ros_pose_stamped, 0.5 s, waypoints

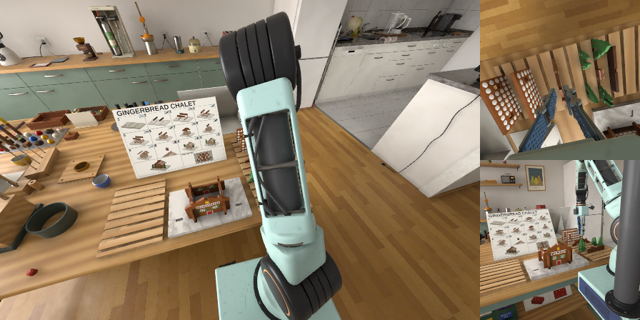R 528 -96 902, -1 1 -100, -100 -9 1, 20. Base. Camera -1 118 1387, 68 -15 -72, -21 -98 0
pose: {position: {x: 0.5275, y: -0.0956, z: 0.9020}, orientation: {x: 0.738, y: -0.675, z: -0.005, w: 0.000}}
gripper: {position: 0.0203}
base: {forward: 0.0000, left: 0.0000, turn_left: 0.000}

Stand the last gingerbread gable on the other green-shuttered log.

pose: {position: {x: 0.5285, y: -0.0953, z: 0.8541}, orientation: {x: 0.737, y: -0.675, z: 0.002, w: -0.003}}
base: {forward: -0.0001, left: 0.0002, turn_left: 0.000}
